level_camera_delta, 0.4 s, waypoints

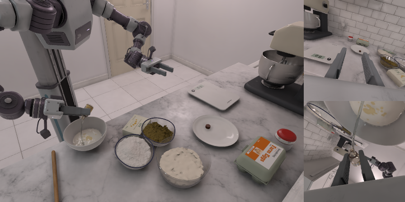R -213 416 505, 88 36 31, -47 66 58, 25. L 88 408 808, 74 0 -67, -67 0 -74, 44. Camera 542, 1 58 81, 100 -1 0

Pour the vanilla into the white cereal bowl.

R508500486559524520496 L500500500500500500500
